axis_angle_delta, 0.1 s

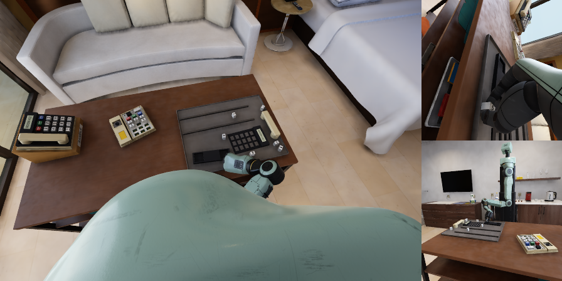R 370 -236 830, 45 -22 -86, 49 87 4, 3, tips 19 39 148, 22 70 150, 8 53 87, -13 49 77. Base. Head -20 60. Camera 92 -23 1646, 46 -17 -87, -35 -94 0

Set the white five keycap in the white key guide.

position: 0.0 0.0 0.0; gripper: 0.0; thumb: 0.1 1.0 -0.3; index: 0.2 -1.0 -0.4; middle: 0.0 0.0 -0.4; ring: 0.0 0.0 -0.3
